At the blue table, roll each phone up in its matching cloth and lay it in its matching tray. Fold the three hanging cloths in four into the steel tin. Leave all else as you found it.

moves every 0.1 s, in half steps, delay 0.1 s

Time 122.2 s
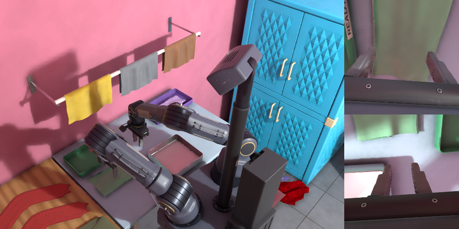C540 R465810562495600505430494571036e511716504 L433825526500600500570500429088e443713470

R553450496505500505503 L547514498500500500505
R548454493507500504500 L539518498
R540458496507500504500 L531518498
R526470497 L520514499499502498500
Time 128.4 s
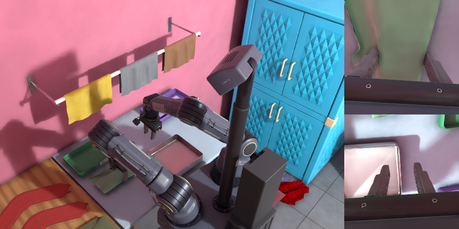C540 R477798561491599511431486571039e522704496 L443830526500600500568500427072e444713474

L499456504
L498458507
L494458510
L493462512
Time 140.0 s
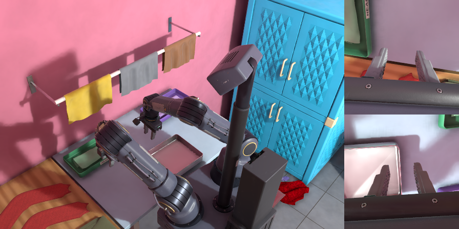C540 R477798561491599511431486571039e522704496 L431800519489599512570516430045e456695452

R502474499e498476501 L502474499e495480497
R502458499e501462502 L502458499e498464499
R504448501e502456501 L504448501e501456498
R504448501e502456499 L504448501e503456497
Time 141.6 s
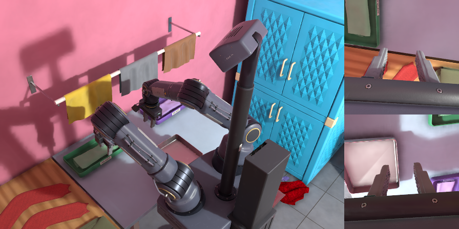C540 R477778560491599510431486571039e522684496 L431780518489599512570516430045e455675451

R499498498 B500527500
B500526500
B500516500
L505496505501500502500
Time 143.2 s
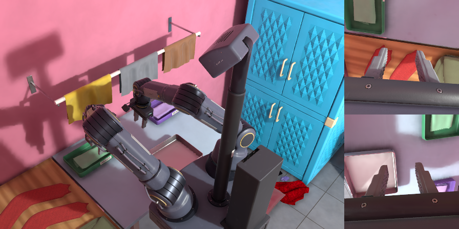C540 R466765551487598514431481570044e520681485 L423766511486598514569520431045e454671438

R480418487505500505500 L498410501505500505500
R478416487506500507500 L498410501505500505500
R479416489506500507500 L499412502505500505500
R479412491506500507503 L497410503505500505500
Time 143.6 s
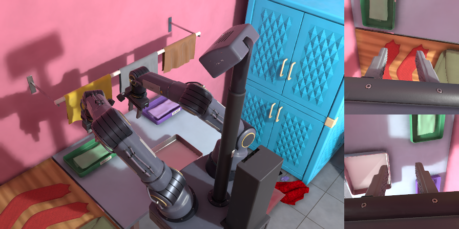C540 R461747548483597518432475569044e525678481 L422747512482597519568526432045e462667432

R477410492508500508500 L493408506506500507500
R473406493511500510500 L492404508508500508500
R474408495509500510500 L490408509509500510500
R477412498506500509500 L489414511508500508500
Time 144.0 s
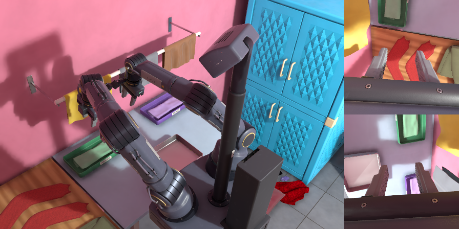C540 R455727546477594524434466567047e527677480 L420727513477594524566534433045e467665429

R478420504505500505500 L487420514506500507500
R480432510 L488430516
R479440516502500501500 L485440521
R477448523501500502500 L479448524
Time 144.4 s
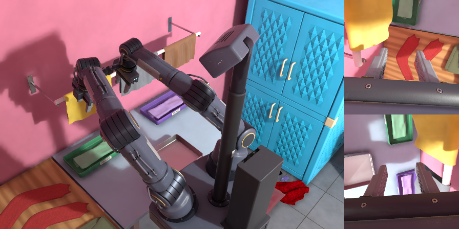C540 R449711548475593527434463566047e525677486 L416711517474593527565537434045e466665431

R476458525 L478456527
R479468524 L480468526
R486480516 L486478518
R492488510 L492486510
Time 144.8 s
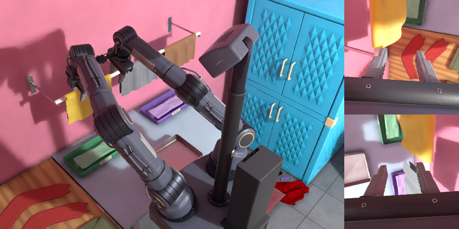C540 R444704553475593527434463566047e520678495 L411704522474593527566537434045e461667438

hold
hold
hold
hold
R498498507 L498498507
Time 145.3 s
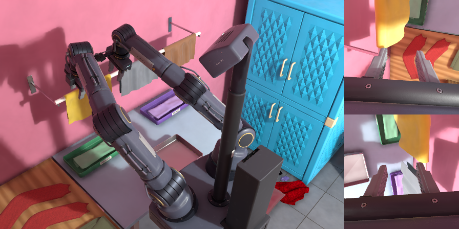C540 R444704554474593527434463566047e519678496 L411703522474593527565537434045e460667439

R490498515 L491500513
R481502528498500499500 L481502524499500498500
R474504536497500497497 L475504529
R473508538 L473508532498498499500
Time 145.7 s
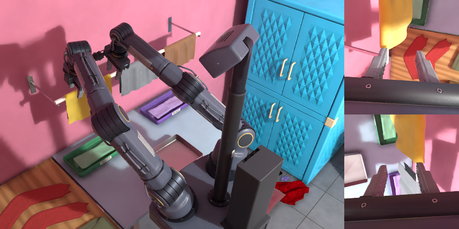C540 R440704558475593526434464566047e514682505 L407704526475593527566536434045e456670444

R476510533498500499500 L477510529498500499500
R484510525 L481512522
R488514518 L488514516500500500500
R492520510 L492520510
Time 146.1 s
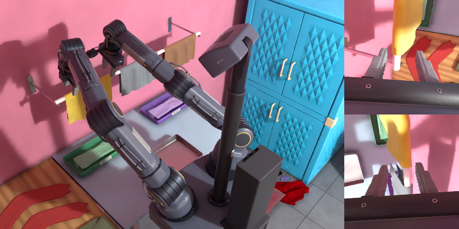C540 R435707565477594525434466567044e509687516 L401707532476594525566535434045e452673451

R494526510 L494524510
R496528507 L496528507
R498526507 L498526507
R499524504 L497522505
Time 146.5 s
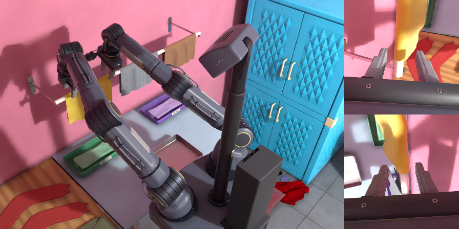C540 R433712567476594525434466567044e508688514 L400713534476594525566535434045e451674452

R499518504 L499518504
R501512504 L501512504
R502506501 L503506503
R504502499
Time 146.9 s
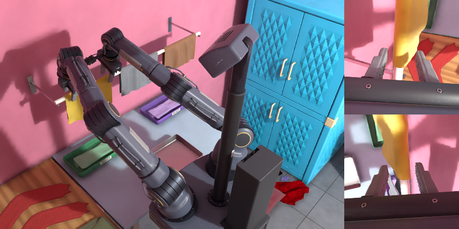C540 R432716568476594525434466567044e508689513 L399716535476594525566535434045e450675452

R504500499
L504498499
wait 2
R502502501 L501502502
R499506504 L499506504
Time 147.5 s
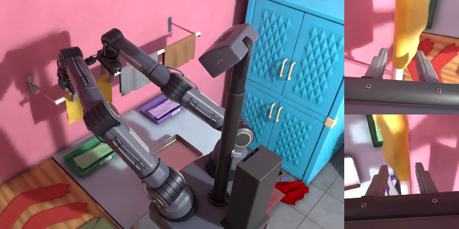C540 R432716568476594525434466567044e507689513 L399717535476594525566535434045e450675452

R497508505 L499508504
R499508504 L499506504
R503506503 L501504502
hold
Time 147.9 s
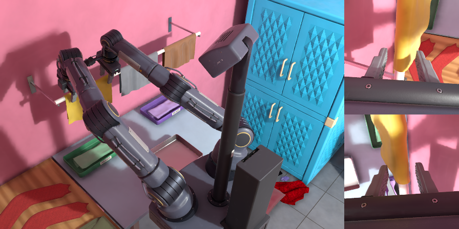C540 R431718569476594525434466567044e507690514 L398718536476594525566535434045e449675453

L504500499
hold
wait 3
L506496500
hold
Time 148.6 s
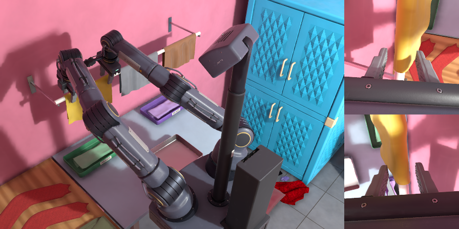C540 R431719569476594525434466567044e507690513 L398719536476594525566535434045e449675453

hold
R504498499500500500497 L504498499500500500497
R504498499500500500496 L502498499500500500496
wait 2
R504498501500500500497 L504498501500500500497
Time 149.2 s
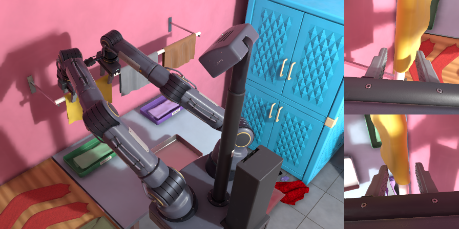C540 R431719569476594525434466567040e507690514 L398719536476594525566535434041e449675453

hold
R504500499500500500497 L504498499500500500497
R504500499
R504498499500500500497 L504498499500500500497
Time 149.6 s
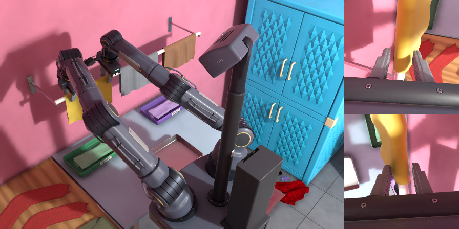C540 R431719569477594525434466567033e507690514 L398719536477594525567534434036e449675453

hold
R504500501501500502497 L504498501500500500497
hold
R504498499500500500497 L504498499501500502497
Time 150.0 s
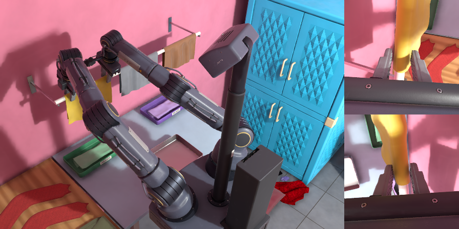C540 R431719569476594525434465567027e507690513 L398719536477594525567534434030e449676453

hold
R502498499500500500497 L502498499500500500497
hold
R504498501500500500497 L504498501500500500497
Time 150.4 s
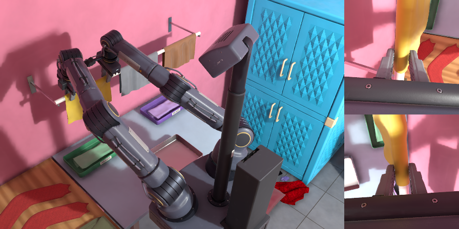C540 R431719569477594525434466567022e507690514 L398719536476594525566535434024e449675453

hold
L504500499500500500497
hold
hold
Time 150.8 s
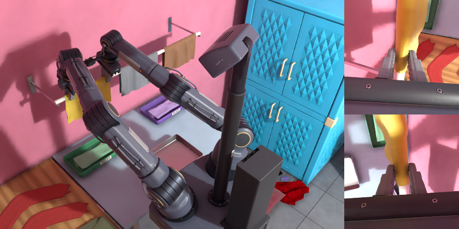C540 R431719569477594525433466566022e507690514 L398718536476594526566535434020e449675453

hold
hold
hold
hold
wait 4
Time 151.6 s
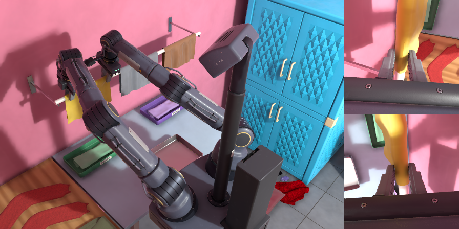C540 R431718569477594525433466566022e507690514 L398718536477594526566535434020e449675453

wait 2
L504498499
R504496499 L504496499
hold
R504496499 L504494499
R506494498
L506492498
hold
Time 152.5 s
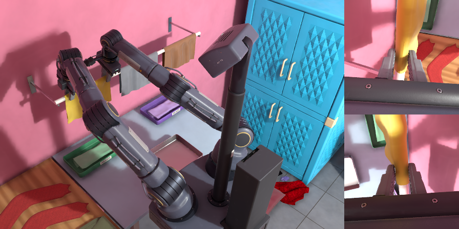C540 R431718569477594525434466566021e507690514 L398718536477594525567534434020e449675453

R504496499 L506492498
R506494498 L506492498
R506494498 L506492498
hold
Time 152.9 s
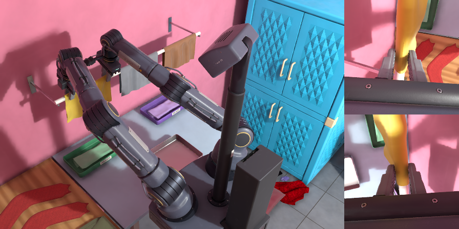C540 R431717568477594525434466567021e507689514 L398718535477594525567535434020e450675453

hold
hold
hold
hold
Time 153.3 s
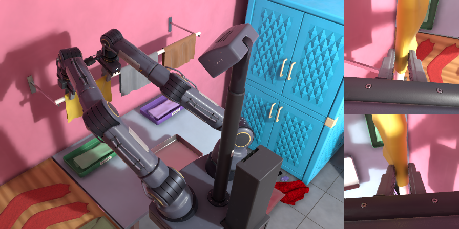C540 R431717568477594525434466567021e507689514 L398717535477594525567535434020e450675453

hold
hold
hold
hold
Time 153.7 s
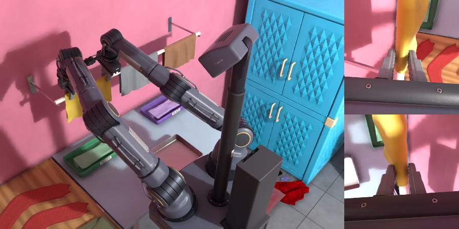C540 R431717568477594525434466566021e507689514 L398718535477594525567535434020e450675453

hold
hold
hold
R504498499501500502490 L504496499500500500490
R504496499501500502490 L504494499500500500490
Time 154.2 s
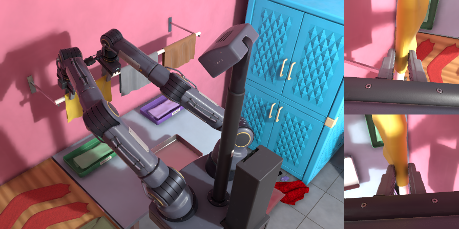C540 R431717568477594525434466566021e507689513 L398718535477594525567535434020e450675453

R504496499500500500490 L504494499500500500490
hold
R506496498 L504494499
R506494498
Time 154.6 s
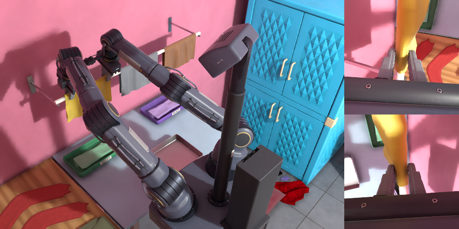C540 R431717568477594525434466566020e507689514 L398717535477594525567534434020e449675453

L506492498
R506492498
R505490497 L506494498
L504498499501500502492
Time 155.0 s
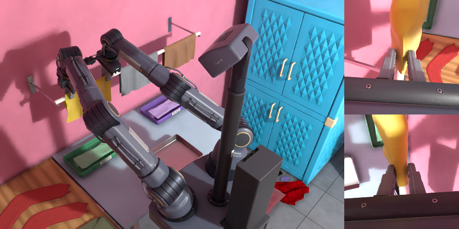C540 R431716568476594525434465566014e507689514 L399715535477594526567535434012e450675453

R502504501500500500494 L501504502498500501494
R502500501500500500494 L500504500498500501495
R502500501500500500494 L502504499500500500500
R504500501 L502502499
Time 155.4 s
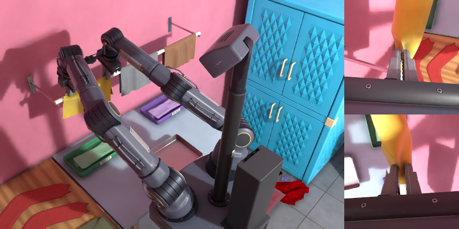C540 R431715568476594525434465566005e507689514 L399715535476594525566535434003e450675453

R502500501
R502498501 L502500499e492506500
R504498501
L504498499
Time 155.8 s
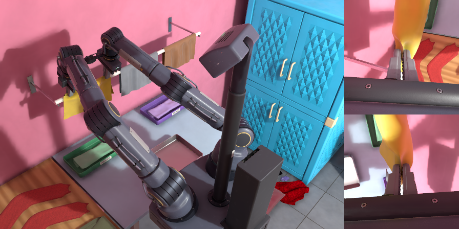C540 R432715568476594525433465566004e507689514 L399715535476594525566535434003e449675452

R504496501 L504496499
L504496499
R504496499 L504496499
hold
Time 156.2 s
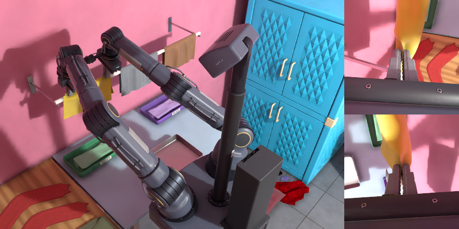C540 R432715568476594525433465566003e508689514 L399715535476594525566535434003e449675452

R506496498 L504494499
R506494498 L506494498
L506494498
R504496499
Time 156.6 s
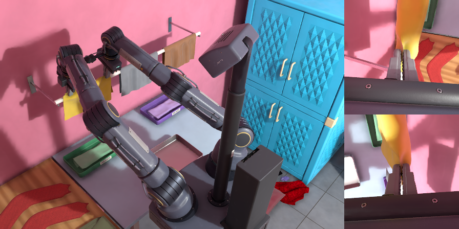C540 R432714567476594525433465566003e508688514 L399714535476594525566535434003e450675452

R504496499 L504496499
L504496499
hold
L504496499
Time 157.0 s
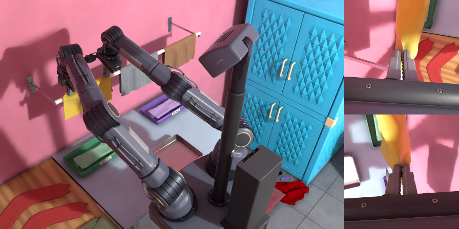C540 R432713567476594525434465566003e508688514 L399713534476594525566535434003e450675452

R504498501
hold
hold
R504498499
hold
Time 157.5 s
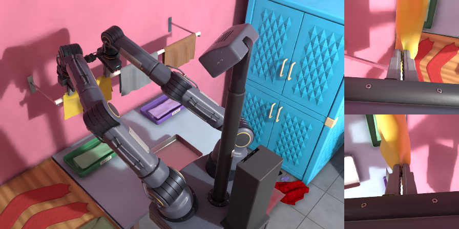C540 R432713567476594525434465566003e508688514 L399713534476594525566535434003e450675452

R506498498
hold
hold
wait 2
R504494499 L504494499
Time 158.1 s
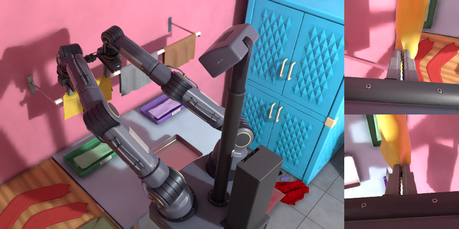C540 R432713567476594525434465566003e508688514 L399713534476594525566535434003e450675452

R506486498501500502500 L506486498501500502500
R509476496501500504500 L509474496503500503500
R513466493503500503500 L513466493503500503500
R515458488503500503500 L515460488503500503500
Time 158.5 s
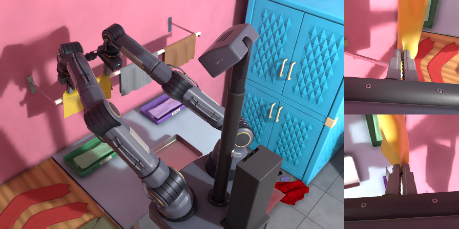C540 R433709566475593526434463566003e509687514 L400709533475593527566537434003e451674451

R518458483503500503500 L519458485503498503500
R523460479501500504500 L523460479501498504500
R527464476 L526464474
R532468471 L532464471
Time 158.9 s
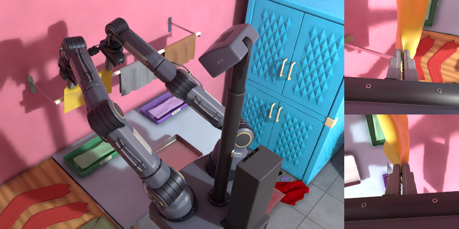C540 R437700562472592527435461565003e513683510 L404701529472592527566539435003e455671447

R538468465e531472469 L538466465
R546470457498498499500e536470464 L546470457498500499500
R553470451497498497500e537472459 L553472451497500497500
R553474451497500497500 L555474448497500497500
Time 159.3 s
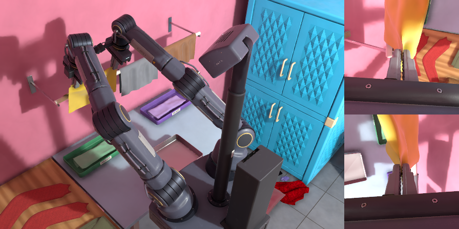C540 R446694553473593526434463565003e521676501 L413694520473593526566538435003e461667439

R550482454497500497500 L551482451495498497500
R544492462497498495500 L545492459495498495500
R537502469494496493500 L543502466494496493500
R532522479494488493500 L543520466494488493500
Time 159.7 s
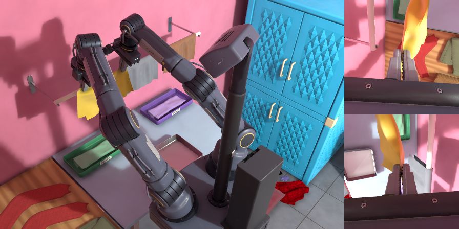C540 R455692544476594523432467565003e528672494 L423692511476594523568533435003e468664431

R527540487494480493500 L549538466494480493500
R521554492494474491500 L555554467494474491500
R516566498493470489500 L560566470493468489500
R511574503493466489500 L557574474493466489500
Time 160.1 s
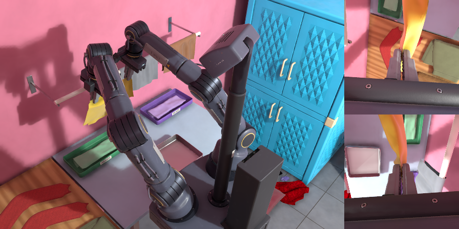C540 R459704543479597514419475553003e532671491 L434704504478597514581526448003e474663424

R510578506493464489500 L558578476493466487500
R508574506496466491500 L557574483495466489500
R505572505498468492500 L557572487496466491500
R503570505498470492500 L553568490498470492500
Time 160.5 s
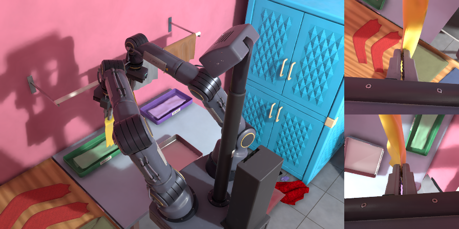C540 R460720544484599505406483531003e531671492 L445721500483598505594517470003e477663422

R504570507498470494500 L550568495498470492500
R504568509498470494500 L549568499498470494500
R504570507498470494500 L552570503500470494500
R504572507499470496500 L553572505500470494500
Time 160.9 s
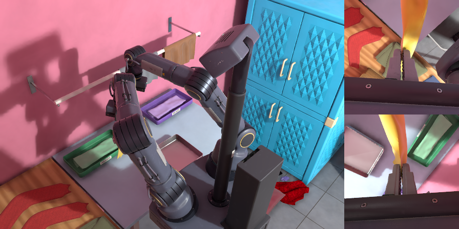C540 R460737546488599500401488508003e527672495 L456737499487599501599513492003e476663423

R504572507501470496500 L552572507500470494500
R502572508501470496500 L552572509501470496500
R502576508501470496500 L553576513501470496500
R504572507501472498500e471520508 L552574515501470496500
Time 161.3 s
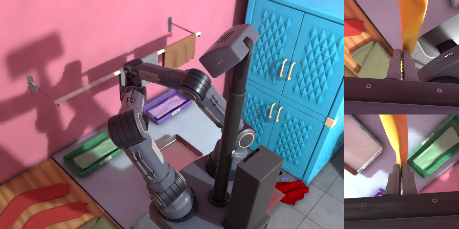C540 R460753547492600498401492486003e522675498 L467753502491600499599509514003e470663431

R506572507501472498500e469524502 L552574517500470494500
R508570506501472496500 L550570518503472495500
R508570506501472496500 L549568520503472495500
R510570506501472498500 L551568522501472496500e472520580
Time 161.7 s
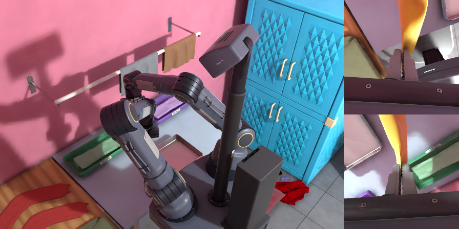C540 R461769549496600498407495465003e516680500 L477769506495600498593505536003e464666445

R510568508501474498500 L550568526501474498500
R511566510501474498500 L551568528503474497500
R513566509501474498500 L551566528503474497500
R515564509502476499500 L547564529503474497500
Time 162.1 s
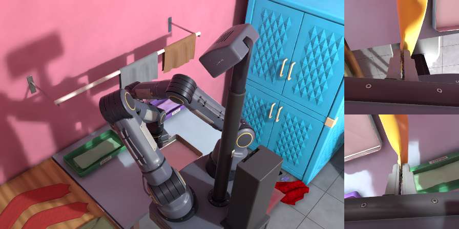C540 R463784551498600498416497446003e511685504 L488784512498600498585503553003e462671465

R517562508504478499500 L547562531503476497500
R517556508504478499500 L543558530503478497500
R516550506501482498500 L538548527501482498500
R512534505500488500500 L526532520502488499500
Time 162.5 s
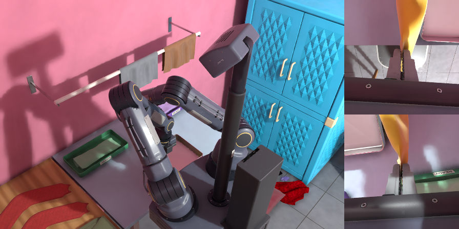C540 R466797552500600499425500434003e507689507 L497797518500600499575501566003e467677482

R507520502500492500500 L517520510502492499500
L509508504
R502500499
hold
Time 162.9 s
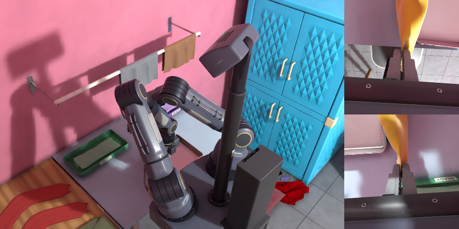C540 R467800553500600499427500431003e506690509 L499800520500600500572500569003e469678486

hold
hold
hold
R501500498 L499500498
